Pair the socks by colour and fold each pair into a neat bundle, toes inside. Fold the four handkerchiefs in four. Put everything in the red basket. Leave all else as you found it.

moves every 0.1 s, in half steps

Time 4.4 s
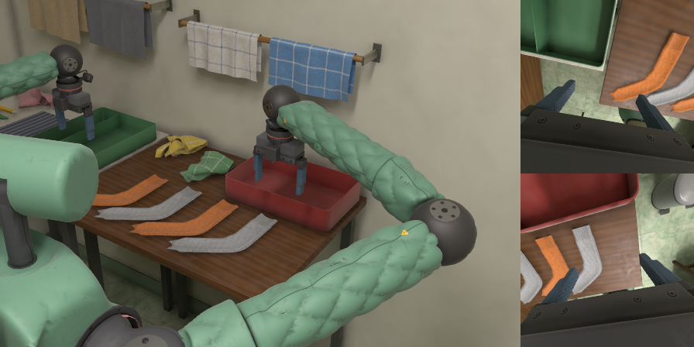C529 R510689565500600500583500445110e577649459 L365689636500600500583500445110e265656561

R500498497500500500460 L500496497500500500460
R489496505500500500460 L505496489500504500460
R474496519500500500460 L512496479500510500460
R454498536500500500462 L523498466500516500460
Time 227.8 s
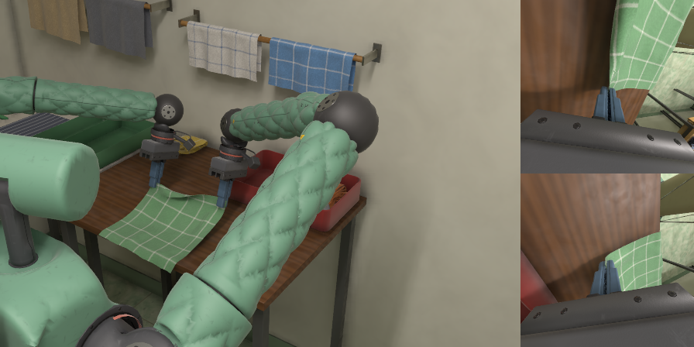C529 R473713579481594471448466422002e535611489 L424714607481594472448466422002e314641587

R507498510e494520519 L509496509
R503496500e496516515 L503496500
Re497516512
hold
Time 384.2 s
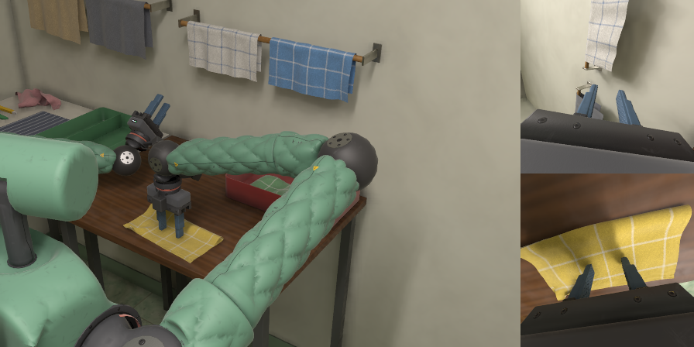C529 R440727569500600500581500442050e540637499 L426670659543442569531582549035e286672579

R500502497
R500504497
R500504497
R500504497
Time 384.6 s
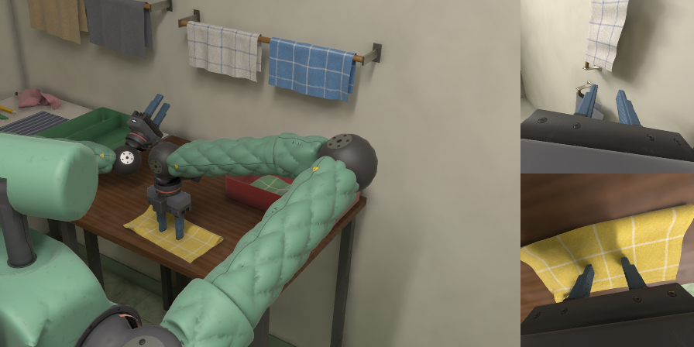C529 R440729569500600500581500442050e540638499 L426670659543442569531582549035e286672579

R499502498
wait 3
R500502497500500500493
hold
R500504497
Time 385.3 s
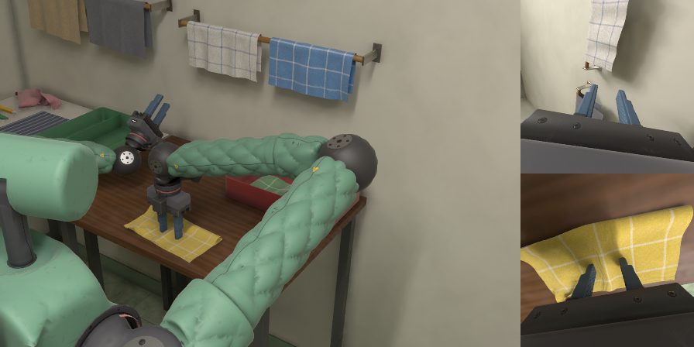C529 R440729569500600500581500441043e540638499 L426670659543442569531582549035e286672579

R500504497500500500493
R500502497
R500502497500500500493
hold
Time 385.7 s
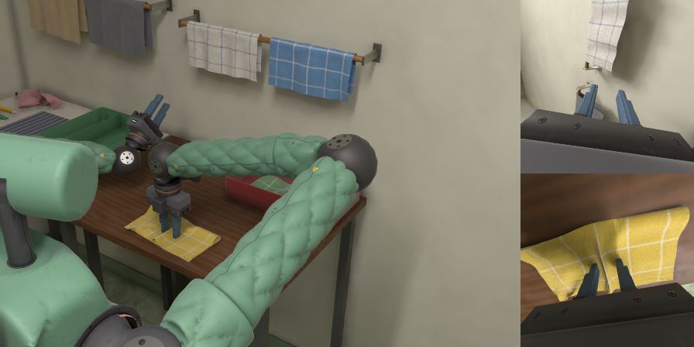C529 R440729569500600500581500441030e540638499 L426670659543442569531582549035e286672579

R500504497500500500493
hold
R500502497500500500493
hold
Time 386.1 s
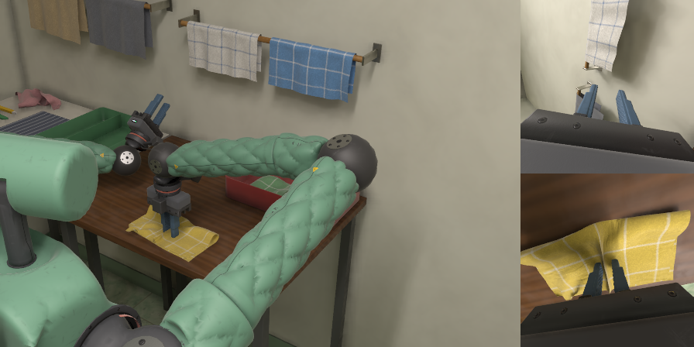C529 R440729569500600500581500441018e540638499 L426670659543442569531582549035e286672579

R500502497500500500493
hold
R500504497500500500496
hold
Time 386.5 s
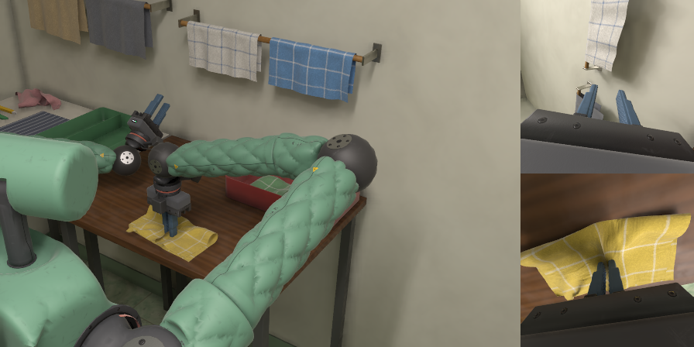C529 R440729569500600500581500442007e540638499 L426670659543442569531582549035e286672579

R503502498500500500497
hold
R502502496500500500497
R500504497
hold
R500502497500500500504
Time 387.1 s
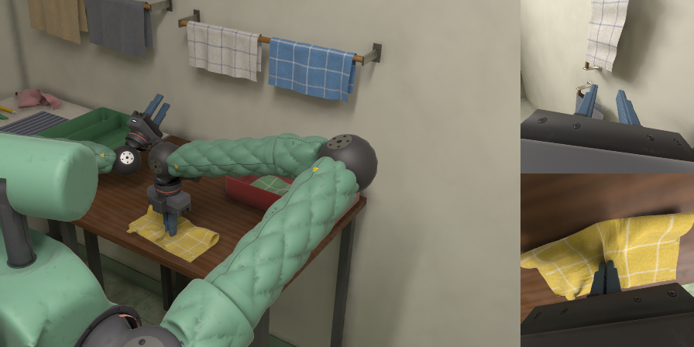C529 R440729569500600500581500442002e540638499 L426670659543442569531582549035e286672579

hold
hold
hold
R500504497
hold
hold
hold
R500502497
R500500497
hold
hold
hold
R500498497
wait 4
R500498497500500500540
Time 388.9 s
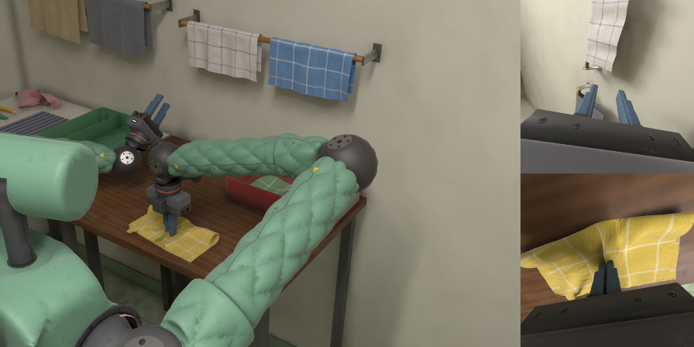C529 R440729569500600500581500442002e540638499 L426670659543442569531582549035e286672579

R500498497500500500540
R500498497500500500540
R500498497500500500523
hold
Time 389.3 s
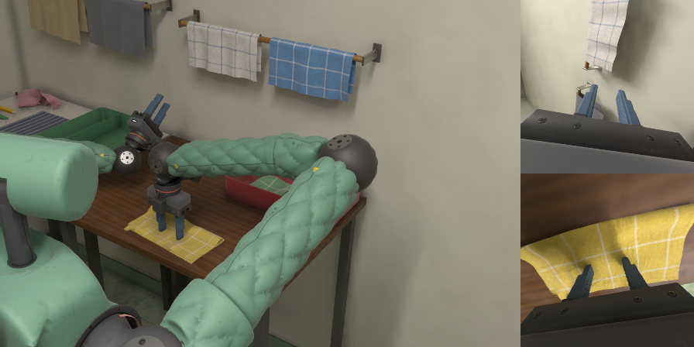C529 R440729569500600499581500442052e540638499 L426670659543442569531582549035e286672579

hold
hold
hold
R500500497
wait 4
R500498497
hold
hold
R500490497500500500497
R500482497
R502474496
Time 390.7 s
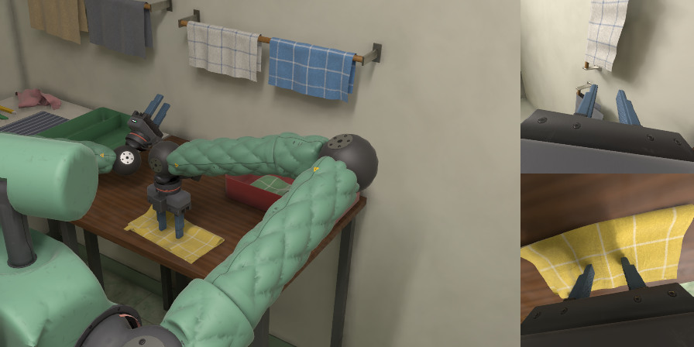C529 R440727569500600499581500442049e540637499 L426670659543442569531582549035e286672579

R505472494
R517478485
R530486476502502499500
R550490464
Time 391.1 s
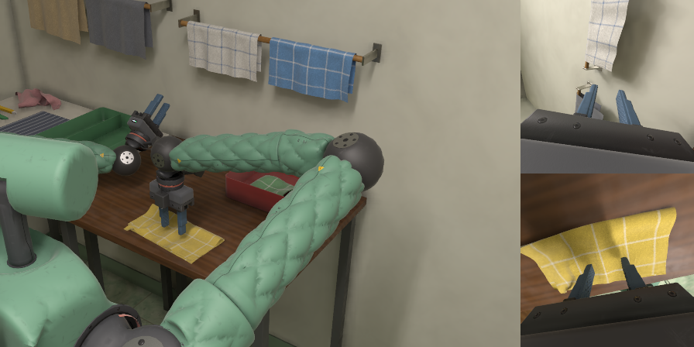C529 R443723566500600500581500441049e543635496 L426670659543442569531582549035e286672579

R563492454500504500500e550498454
R562496455e547502456
R551500461e540506464
R539506469e530512473
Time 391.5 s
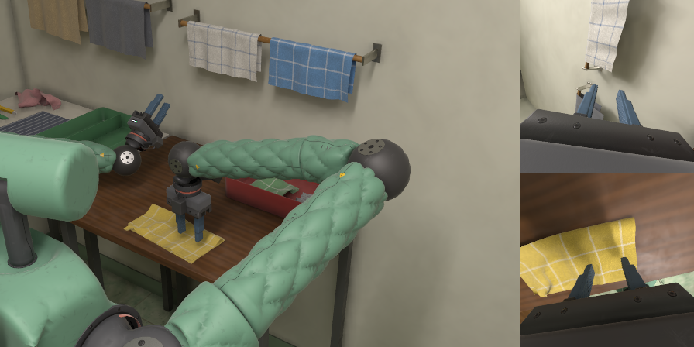C529 R455723558500600500580500440049e553634486 L426670659543442569531582549035e286672579

R533510474500500500500
R523512481
R515510487
R509506491
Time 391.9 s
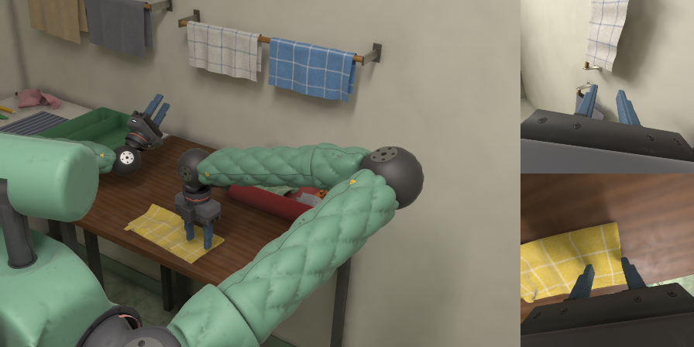C529 R460725554500600500580500440049e558635481 L426670659543442569531582549035e286672579

hold
hold
hold
R497502500
R496508501
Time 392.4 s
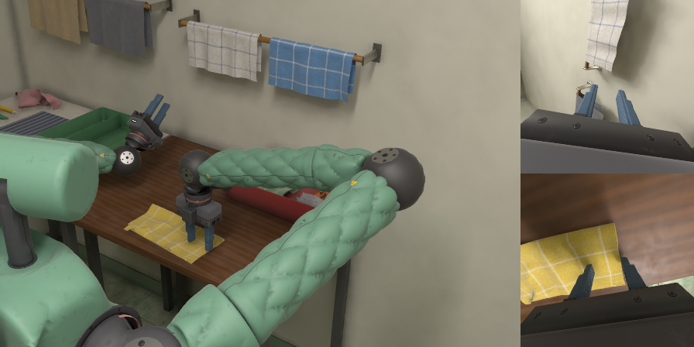C529 R461726554500600500580500440049e558636481 L426670659543442569531582549035e286672579

hold
hold
hold
hold
R500498497
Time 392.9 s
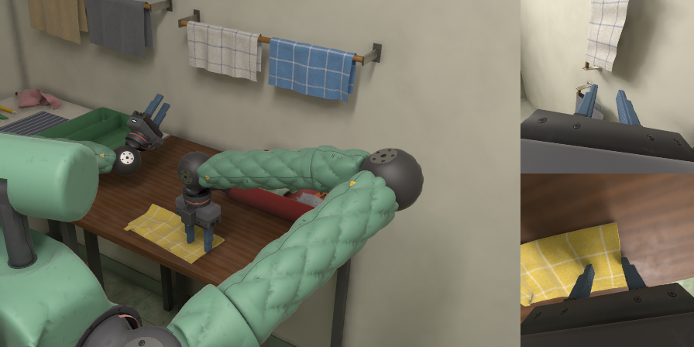C529 R460727554500600500580500440049e558636482 L426670659543442569531582549035e286672579

R500500497
R500502497
R500502497
R500504497
